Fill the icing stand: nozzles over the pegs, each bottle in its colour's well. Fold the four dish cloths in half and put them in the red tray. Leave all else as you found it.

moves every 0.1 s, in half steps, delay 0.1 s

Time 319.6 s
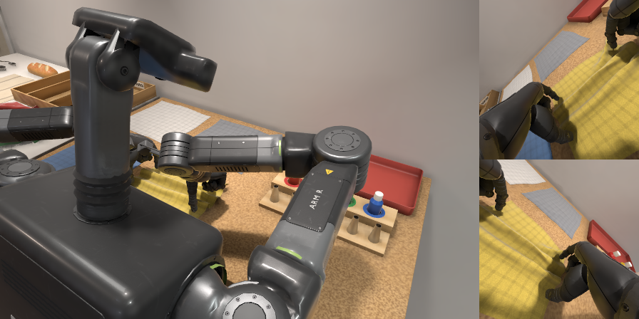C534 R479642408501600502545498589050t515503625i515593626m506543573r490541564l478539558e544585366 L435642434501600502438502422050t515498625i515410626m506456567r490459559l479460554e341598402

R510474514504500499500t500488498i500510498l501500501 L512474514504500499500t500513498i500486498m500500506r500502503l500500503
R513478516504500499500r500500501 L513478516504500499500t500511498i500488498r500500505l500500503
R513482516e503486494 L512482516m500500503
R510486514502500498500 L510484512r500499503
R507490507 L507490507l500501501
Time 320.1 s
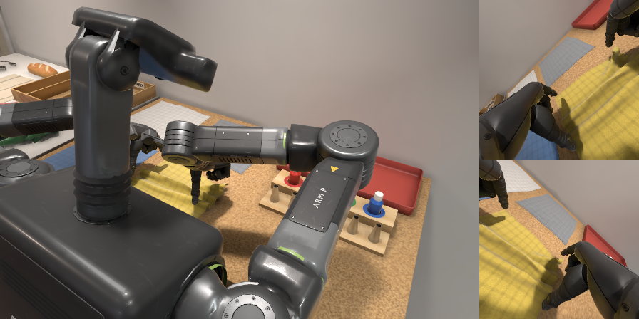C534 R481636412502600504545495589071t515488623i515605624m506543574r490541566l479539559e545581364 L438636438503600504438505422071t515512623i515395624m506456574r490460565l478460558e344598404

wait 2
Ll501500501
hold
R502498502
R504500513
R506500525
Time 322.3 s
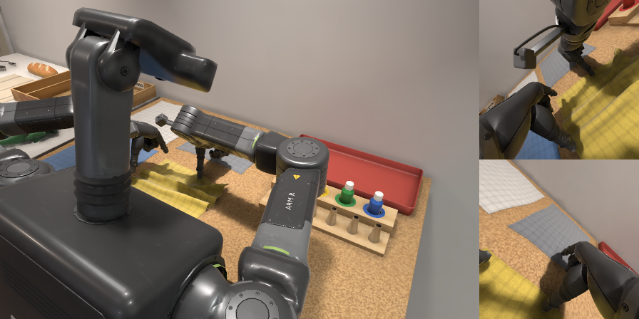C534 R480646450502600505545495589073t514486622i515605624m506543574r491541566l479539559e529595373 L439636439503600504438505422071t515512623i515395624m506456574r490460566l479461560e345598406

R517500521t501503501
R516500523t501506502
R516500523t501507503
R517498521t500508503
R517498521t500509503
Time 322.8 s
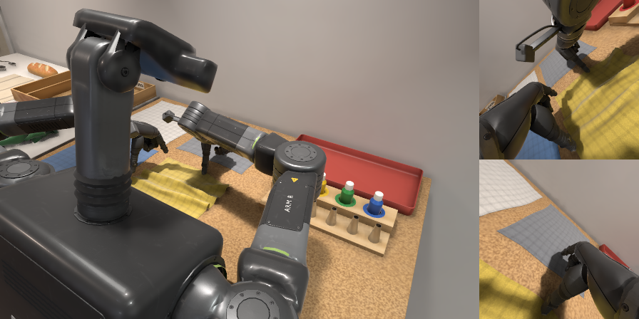C534 R484646455502600504545495589076t515483621i515605624m506543574r490541566l479539559e528597374 L439636439503600504438505422071t515512623i515395624m506456574r490460566l479461560e344598406

R515500521
R513500516t500508502
R509500510
hold
Rt500507502
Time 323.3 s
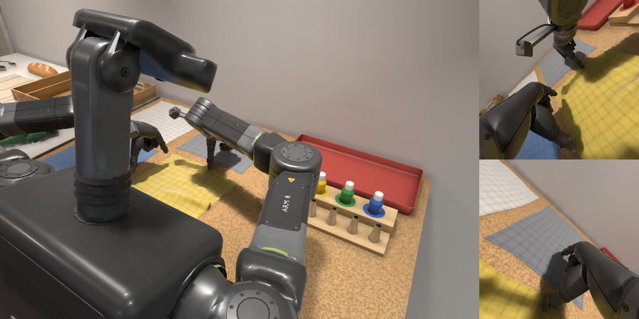C534 R487646460502600504545495589072t516487623i515605624m506543574r490541566l479539559e526598374 L439636439503600504438505422071t515512623i515395624m506456574r490460566l479461560e345598406

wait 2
Rt500507502
R503496496
R505484497
R510478489
R520478477t500501500
R530486464t500495499e543488483
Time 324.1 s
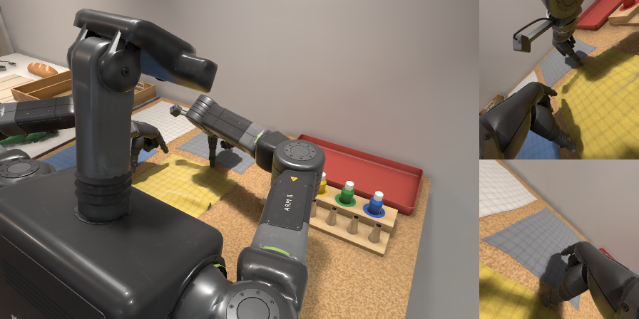C534 R488643459502600505545495589065t515494625i515605624m506543574r490541566l479539559e528597374 L439636439503600504438505422071t515512623i515395624m506456574r490460566l479461560e345598406

R539492458e552490478
R542496456t500496499e555494477
R542498454
R537502460
R530508466
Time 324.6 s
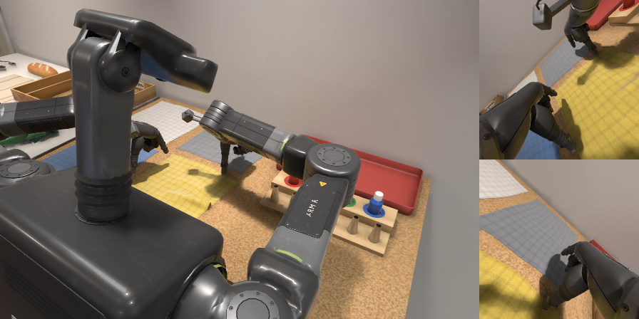C534 R498642449502600505545494589071t515488623i515605624m506543574r490541566l479539559e541595368 L439636439503600504438505422071t515512623i515395624m506456574r490460566l479461560e344598406

R520516477
R510518487
R505514497
R505506505
R508504512
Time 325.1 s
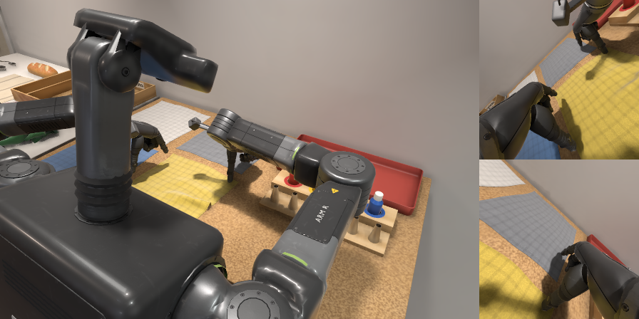C534 R502646445502600505545495589072t515487623i515605624m506543574r490541566l479539559e547597365 L439636439503600504438505422071t515512623i515395624m506456574r490460566l479461560e344598406

R512502514
R512502514
R512500514t499505502
R509500510t499506502
R505500505
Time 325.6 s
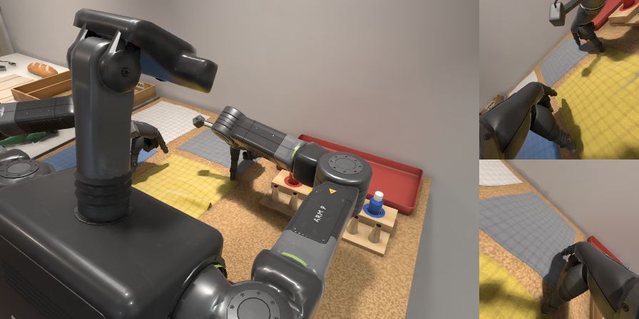C534 R504646449502600504545495589075t515484622i515605624m506543574r490541566l479539559e546598366 L439636439503600504438505422071t515512623i515395624m506456574r490460566l479461560e344598406

R502494500t500508503
R502482498
R497474491t500507502e500480498
R487470478t500501500
R476472462t500497499
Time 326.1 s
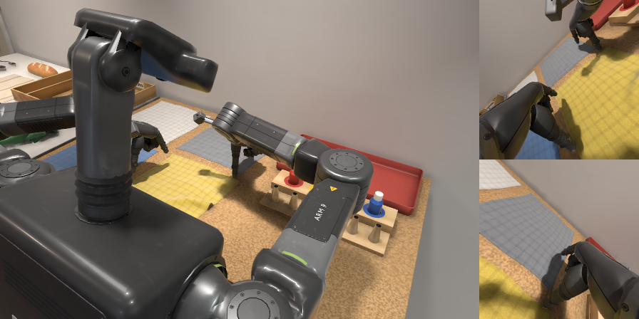C534 R504643449502600505545495589067t515492624i515605624m506543574r490541566l479539559e546596365 L439636439503600504438505422071t515512623i515395624m506456574r490460566l479461560e344598406

R466482448t500496499
R460488437t500497499
R455490430e502490498
R453490427e498488500
R455492430e493490503
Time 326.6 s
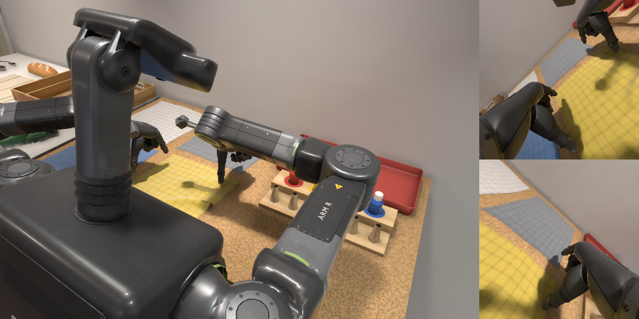C534 R494639434502600505545494589071t515488623i515605624m506543574r490541566l479539559e548593364 L439636439503600504438505422071t515512623i515395624m506456574r490460566l479461560e344598406

R461492439
R468494448
R472494459
R479494466
R487496478
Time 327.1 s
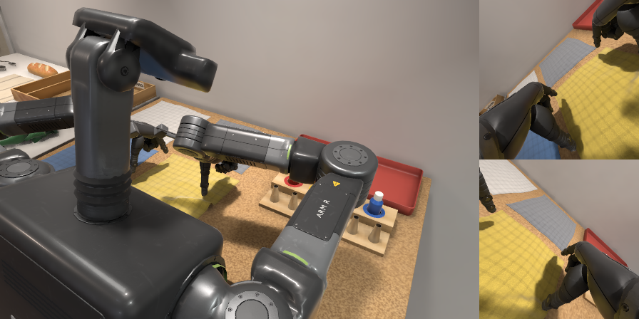C534 R485638421502600505545494589071t515488623i515605624m506543574r490541566l479539559e547592365 L439636439503600504438505422071t515512623i515395624m506456574r490460566l479461560e344598406

R496496487
R499498496
hold
hold
hold
hold
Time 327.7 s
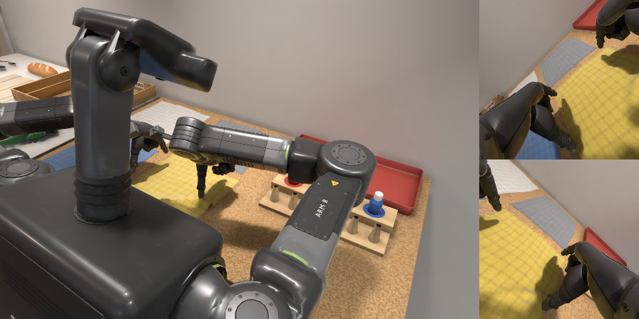C534 R484638419502600505545495589071t515488623i515605624m506543574r491541566l479539559e546592365 L439636439503600504438505422071t515512623i515395624m506456574r490460566l479461560e344598406

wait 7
R494500487
R488500474
R480502462
R475504453e485492508
R468508446e480472509
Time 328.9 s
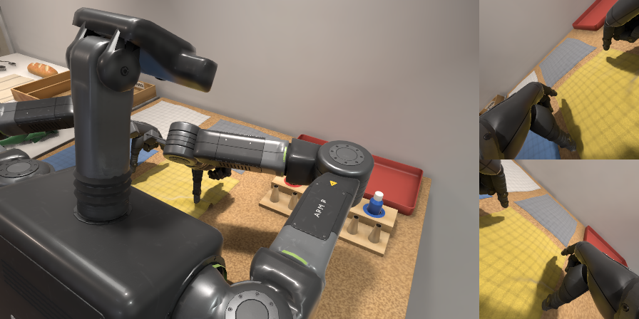C534 R481638414502600505545494589071t515488623i515605624m506543574r490541566l479539559e545592366 L439636439503600504438505422071t515512623i515395624m506456574r490460566l479461560e344598406

R469510444e474458508
R475522455e478476509
R485532469e485502508
R494534485
R499524494
